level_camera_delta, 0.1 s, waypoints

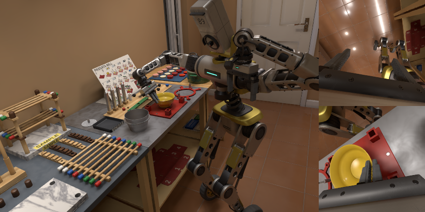R -76 630 1416, 49 84 -22, -68 22 -70, 6. L 278 383 867, 0 100 0, -46 0 89, 110. Base. Camera 709, -4 43 90, 100 10 0

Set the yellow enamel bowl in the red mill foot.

R502512500498500498494 L501500500 B500500501
